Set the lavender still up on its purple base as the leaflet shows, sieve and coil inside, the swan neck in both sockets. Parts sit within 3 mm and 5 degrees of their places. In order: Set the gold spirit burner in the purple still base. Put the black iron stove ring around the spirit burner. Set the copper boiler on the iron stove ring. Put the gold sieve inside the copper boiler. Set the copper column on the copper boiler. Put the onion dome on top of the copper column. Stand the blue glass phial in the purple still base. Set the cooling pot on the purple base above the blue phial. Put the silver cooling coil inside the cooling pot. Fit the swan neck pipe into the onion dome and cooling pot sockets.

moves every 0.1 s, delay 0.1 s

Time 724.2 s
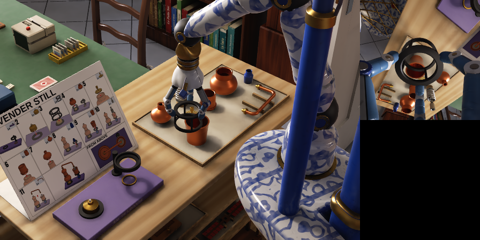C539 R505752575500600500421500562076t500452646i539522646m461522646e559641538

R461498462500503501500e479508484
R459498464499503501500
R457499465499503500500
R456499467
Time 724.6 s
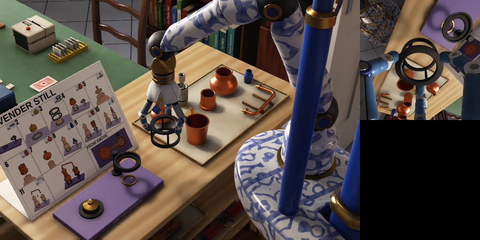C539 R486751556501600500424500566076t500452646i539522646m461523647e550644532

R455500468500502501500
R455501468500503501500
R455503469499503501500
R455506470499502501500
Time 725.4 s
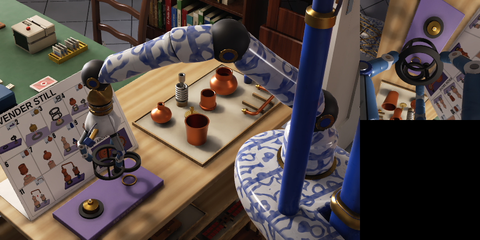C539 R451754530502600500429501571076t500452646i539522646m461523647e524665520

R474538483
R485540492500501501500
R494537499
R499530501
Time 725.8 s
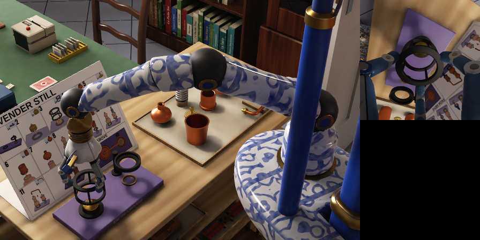C539 R438768521501600500431501573076t500453646i539523647m461523646e513680517

R500523501
R500514501
hold
hold
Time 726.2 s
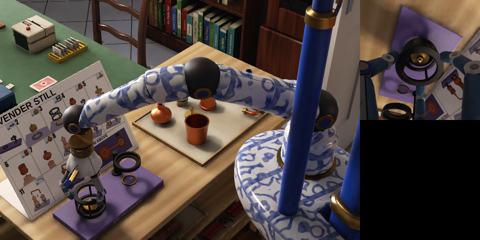C539 R437781521501600500432500573076t500453646i539523647m461523646e511685517

hold
hold
R501501501
R501503501
R500504501i476491494
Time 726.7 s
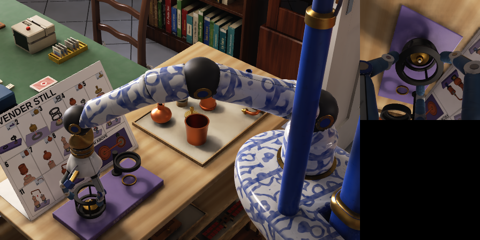C539 R437781521500600500432500573076t500453646i539523647m461523646e511684517

R500503500
R500503500
R500504500
R500504500
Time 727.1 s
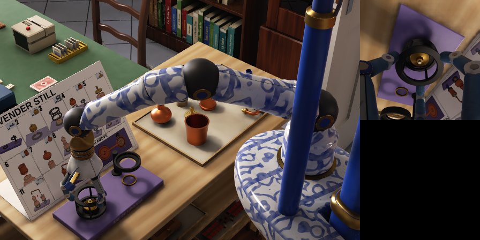C539 R437783522500600500432500573076t500453646i539523647m461523646e510685517

R500503500
R501501500
Rm523492495
hold
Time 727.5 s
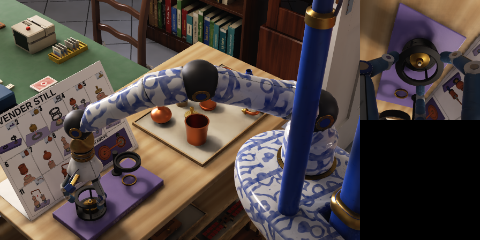C539 R437785522500600500432500573076t500453646i539523647m461523646e510686517

hold
R500500500t500506499i488496498m512495498
R500501500t500499500i500499500m500499500
Ri501500500m499500500
R500500500t500498500i501501500m499501500
R500499500t500498500i501501500m499501500
R500496500t500497500i502502500m498501500
R500487501t500493500i507504500m492505500
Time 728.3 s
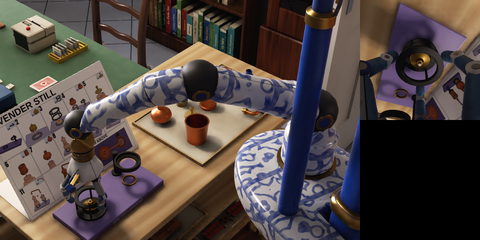C539 R437785522500600500432500573082t500450646i542524647m459525647e510686517

R502477503m493504500
R509468511t500496500m495502500
R516463522
R523467533
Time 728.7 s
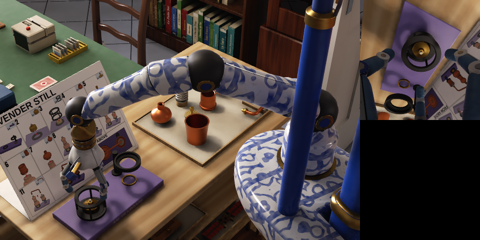C539 R439774525500600500432500573095t500444646i548528647m452528647e513680518

R528476541e519469514
R530484545e518474515
R531489545e518477517
R532492547e517480519
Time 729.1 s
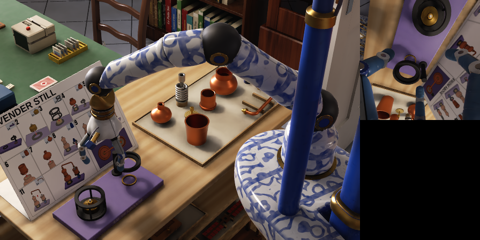C539 R449765539499600500431500573096t500444646i548528647m452528647e521666524

R533495547e515483519
R533497546e514486519
R532498546e513488519
R532500547e511490520
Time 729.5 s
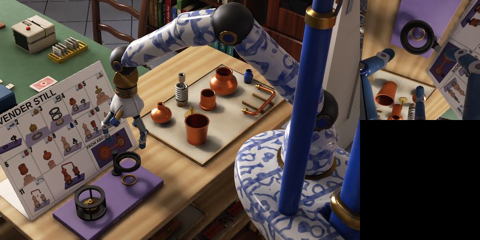C539 R465763562500600500431500573096t500444646i548528647m452528647e528659532

R532501547e510492520
R532502546e510494520
R533503546e509496520
R533503546e508498521
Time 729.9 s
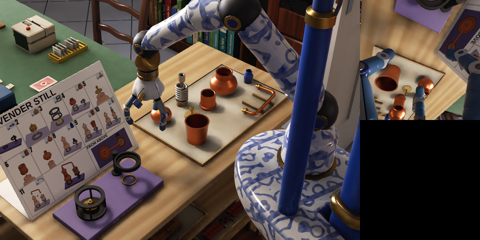C539 R479763582500600500431500573096t500444646i548528647m452528647e533655541

R532503547e507499522
R532503547e506500522
R532503546e505502523
R532504546500499500500e505503523
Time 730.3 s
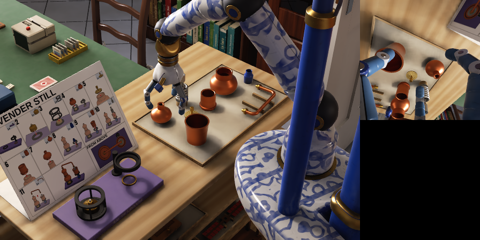C539 R492765602500600500431500573096t500444646i548528647m452528647e536654551

R532504546
R532504546
R532504546
R532504546
